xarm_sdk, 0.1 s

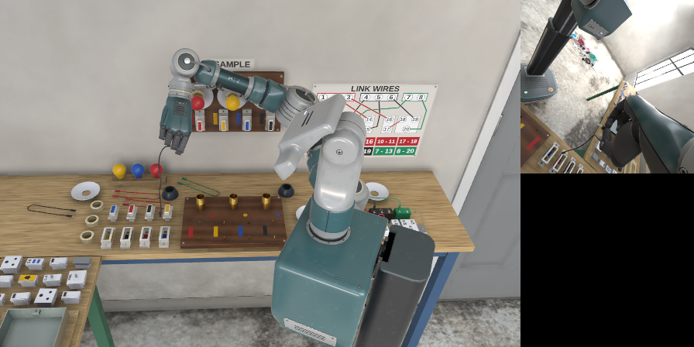R 509 -209 1212, 23 15 -96, -55 83 0, 0, tips 18 38 106, 19 53 108, 7 45 62, -10 43 55, -22 42 51. Base. Camera -55 594 1916, 29 -72 -63, -92 -40 3
arm.set_servo_cartesian([508.7, -208.8, 1211.9, 179.9, 15.8, -146.4])
arm.set_gripper_position(0)
arm.move_thumb(17.8, 37.9, 106.2)
arm.move_index(19.0, 52.5, 108.0)
arm.move_middle(6.9, 45.2, 61.9)
arm.move_ring(-10.3, 43.0, 55.4)
arm.move_little(-22.0, 41.8, 50.8)
base.move(0.0, 0.0, 0.0)

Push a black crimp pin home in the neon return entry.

arm.set_servo_cartesian([508.1, -208.0, 1212.2, 179.9, 15.7, -146.4])
arm.move_thumb(19.7, 50.9, 98.2)
arm.move_index(22.2, 40.5, 100.0)
arm.move_ring(-10.4, 43.2, 55.0)
arm.move_little(-21.5, 41.4, 50.9)
base.move(-15.5, -0.5, -1.4)
